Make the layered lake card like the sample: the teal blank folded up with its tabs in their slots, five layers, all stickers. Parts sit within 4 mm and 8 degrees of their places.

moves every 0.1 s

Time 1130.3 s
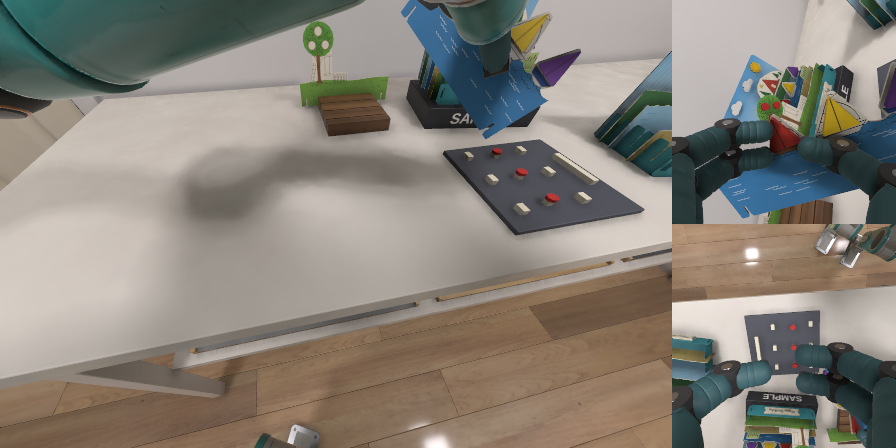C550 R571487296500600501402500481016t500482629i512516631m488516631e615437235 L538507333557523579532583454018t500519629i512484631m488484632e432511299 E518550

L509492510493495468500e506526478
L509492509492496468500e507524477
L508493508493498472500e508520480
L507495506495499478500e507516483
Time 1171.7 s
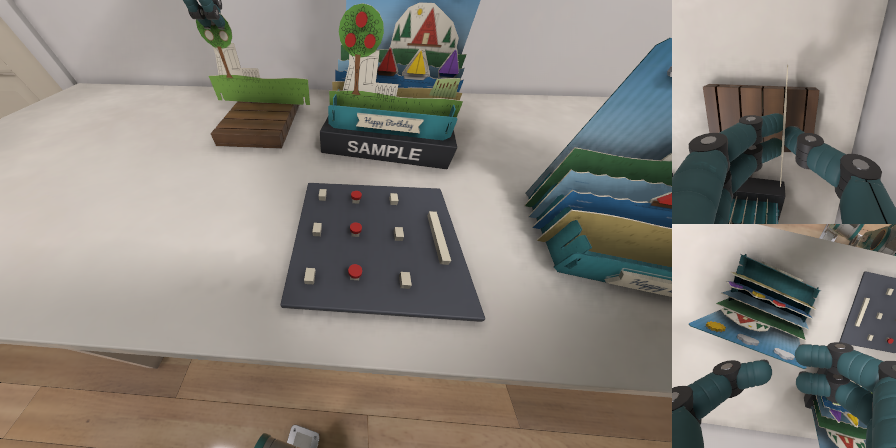C550 R571487296500600501402500481016t500482629i512516631m488516631e615437235 L447514374500600505507495600000t500507645i512493646m488493646e401455310 E518550

L500476500
L500483501
hold
L500500500
hold
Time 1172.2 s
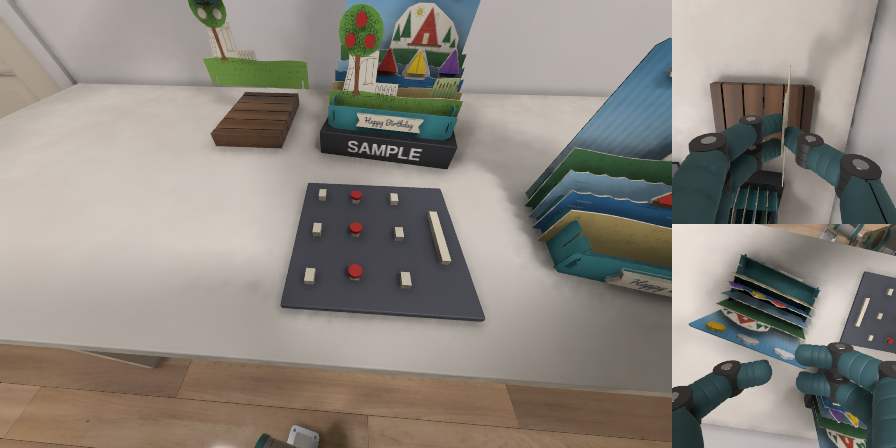C550 R571487296500600501402500481016t500482629i512516631m488516631e615437235 L446509374500600505507495600000t500507645i512493646m488493646e402452310 E518550

L500500499500498500500
L500500495502488501500e496495497
L500500491503478502500e492493495
L501499488505471501500e490494495
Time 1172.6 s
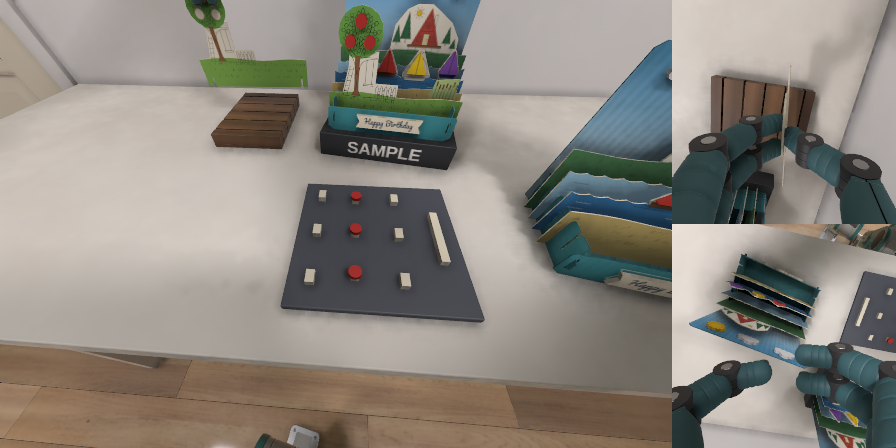C550 R571487296500600501402500481016t500482629i512516631m488516631e615437235 L446508372498600508490492599000t500507645i512493646m488493646e400451309 E518550

L501502486505468501500e490497495
L501499486506467500500e491496495
L500500486506467500500e492496495
L500501486506467500500
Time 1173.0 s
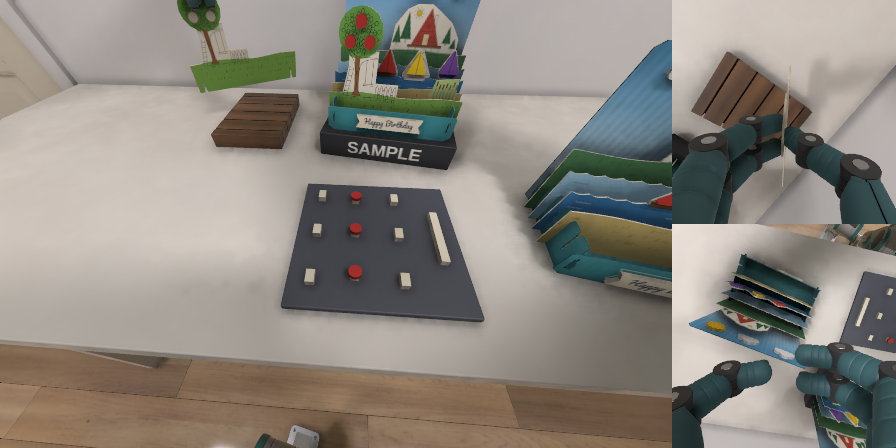C550 R571487296500600501402500481016t500482629i512516631m488516631e615437235 L447509366491599515445483582000t500507645i512493646m488493646e396449306 E518550

L500500486507467499500
L500500486508467498500
L499501487509467498500
L498500487509467497500
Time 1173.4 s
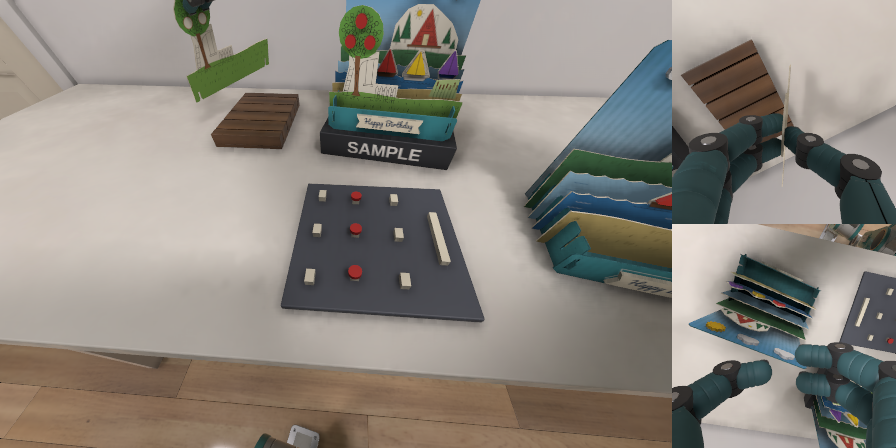C550 R571487296500600501402500481016t500482629i512516631m488516631e615437235 L446509361485597521413477543000t500507645i512493646m488493646e393449305 E518550

L498500487510468496500
L497500487510468496500e495496496
L495500488510468496500
L493500489511468495500
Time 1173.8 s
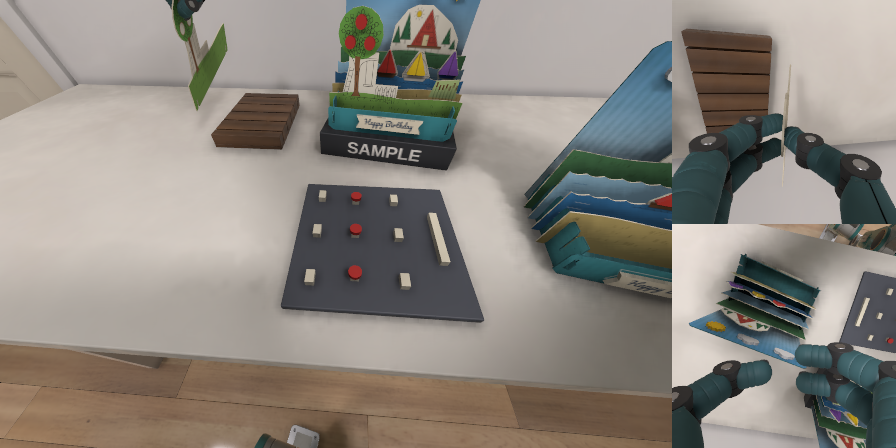C550 R571487296500600501402500481016t500482629i512516631m488516631e615437235 L445509355478594527402479494000t500507645i512493646m488493646e391448303 E518550

L491502491512469495500
L489501496513469494500
L488502499513469494500
L489503502513470493500
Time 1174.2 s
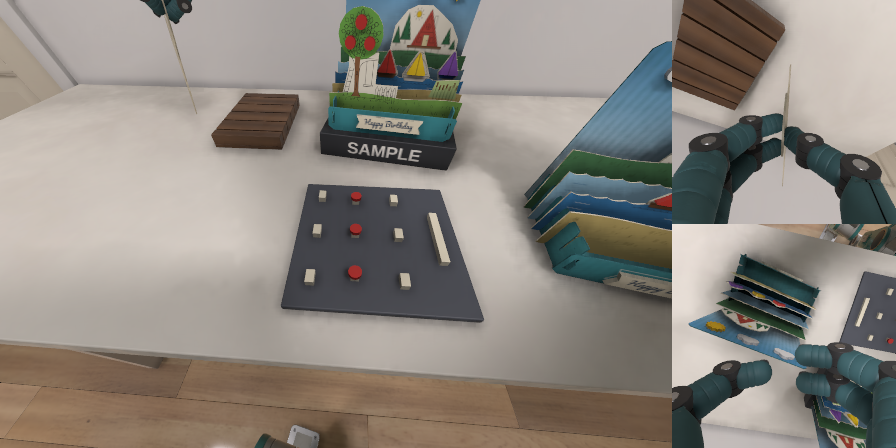C550 R571487296500600501402500481016t500482629i512516631m488516631e615437235 L440510353472590534415493448000t500507645i512493646m488493646e388449301 E518550

L489504504514470493500
L489504505515471492500
L490504506516471491500e498503499
L490504507516471491500e499503500
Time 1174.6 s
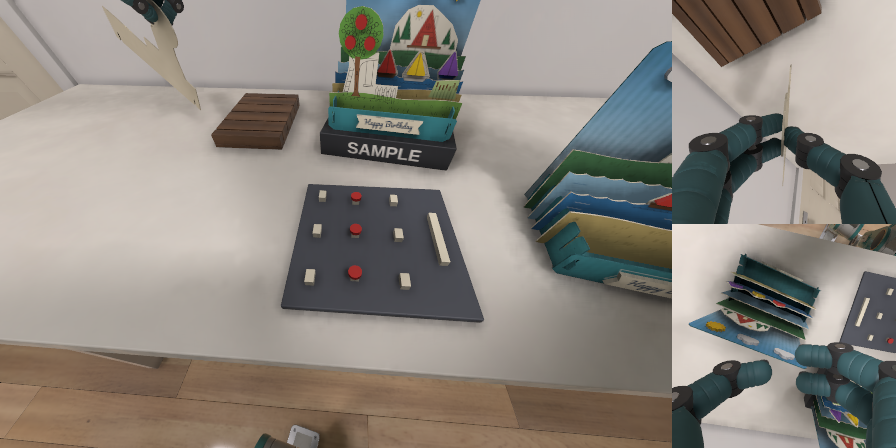C550 R571487296500600501402500481016t500482629i512516631m488516631e615437235 L435511355466585540447517417000t500507645i512493646m488493646e386451301 E518550

L491504507516472491500
L491505507517473490500
L491505508517473490500
L491505508517473489500
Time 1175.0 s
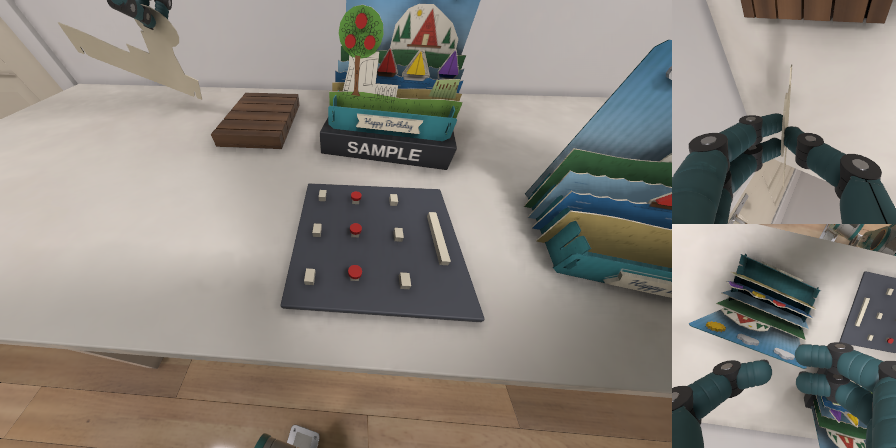C550 R571487296500600501402500481016t500482629i512516631m488516631e615437235 L431513359460580545488544411000t500507645i512493646m488493646e386454301 E518550

L492504508518474489500
L492504508519474489500
L492505508519475488500
L492505508518477488500e499506500
